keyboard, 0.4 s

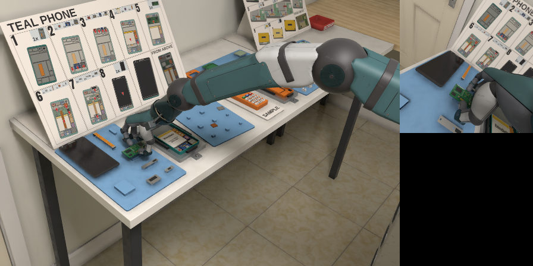R -123 686 870, -12 98 -13, -73 0 68, 16, tips 17 24 107, 17 68 108, 6 44 67. Base. Camera 1507, 4 58 81, 100 -7 0

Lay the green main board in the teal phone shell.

> r32 x15 middle 0 0 -2
